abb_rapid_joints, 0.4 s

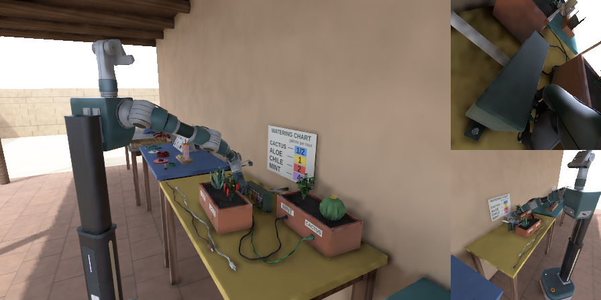R joints 59 40 -88 37 -109 85 -41, 512 -458 31, 2 13 -99, -72 -68 -10, 1, tips 17 35 106, 19 58 107, 7 45 62, -10 43 56, -22 42 51. Torso joints 892. Base. Camera -773 -872 626, 91 36 -23, 37 -93 -1
MoveAbsJ [58.7,39.5,-88.4,37.5,-109.3,85.3,-41.4], vmax, fine, tool0;
g_MoveTo 1.0;
Set_thumb [17.2,35.4,105.6];
Set_index [18.7,57.8,107.0];
Set_middle [6.7,45.0,62.5];
Set_ring [-10.1,43.2,55.7];
Set_little [-21.9,41.8,51.0];
Set_torso [892.5];
Set_base [0.0,0.0,0.0];

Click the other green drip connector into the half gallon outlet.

MoveAbsJ [59.2,38.4,-88.4,35.8,-109.4,85.5,-41.9], vmax, fine, tool0;
g_MoveTo 0.0;
Set_thumb [21.2,49.2,98.5];
Set_index [21.5,43.6,98.0];
Set_middle [6.8,45.1,62.4];
Set_ring [-10.2,43.5,55.4];
Set_little [-21.5,41.9,51.2];
